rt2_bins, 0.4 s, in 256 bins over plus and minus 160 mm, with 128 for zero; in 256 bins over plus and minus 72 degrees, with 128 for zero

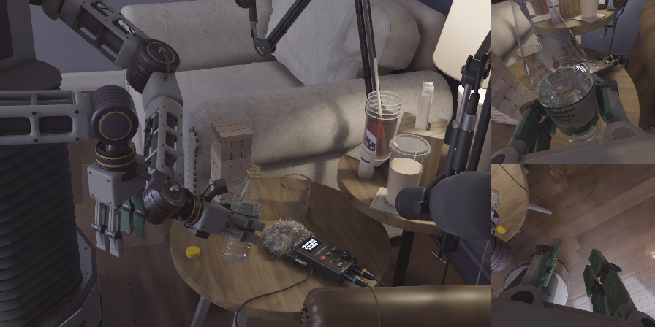R 650 -151 763, 0 1 -100, 0 -100 -1, 49. L 697 183 602, 41 74 -53, 91 -39 14, 58. Camera 1296 -831 1466, -44 74 -51, 84 53 4

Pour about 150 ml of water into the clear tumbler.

0 128 128 128 128 128 128 144 140 152 148 106 132 145 128
